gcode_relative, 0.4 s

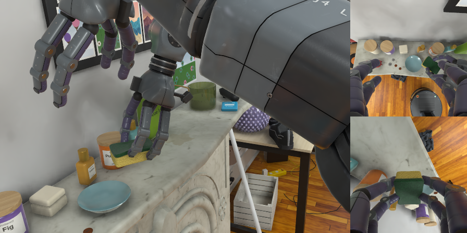R 693 233 94, 25 32 -91, -80 60 -1, 47, tips 22 -32 176, 22 34 177, -22 33 177, -22 -33 176. L 665 382 296, 44 -3 -90, 0 -100 3, 132, tips 22 76 176, 22 -75 176, -22 -75 176, -22 75 176. Camera 251 774 417, 49 -80 -35, -86 -50 -7

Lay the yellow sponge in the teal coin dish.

T1 G91 G1 X7.7 Y69.0 Z-8.4 A0.3 B-0.3 C2.1 S32.0
T2 G91 G1 X-14.9 Y57.3 Z12.6 A1.1 B-0.1 C0.2 S132.2
